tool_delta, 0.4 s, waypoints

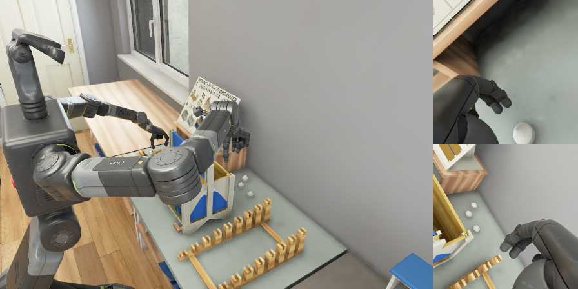R 71 536 897, 0 100 0, 47 0 88, 60, tips 15 9 124, 24 84 125, 6 84 125, -10 40 66, -22 39 59. L -303 886 1550, 0 100 0, -85 0 -53, 60, tips 15 -9 124, 24 -84 125, 6 -84 125, -10 -40 66, -21 -39 60. Base. Camera 1719, 2 49 87, 100 -4 0

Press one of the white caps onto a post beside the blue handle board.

R500500500t500500500i500500500m500500500r500500499l500500499 L499501514500499500482t500488500i500511500m500511500r500500500l500501499 B500500500
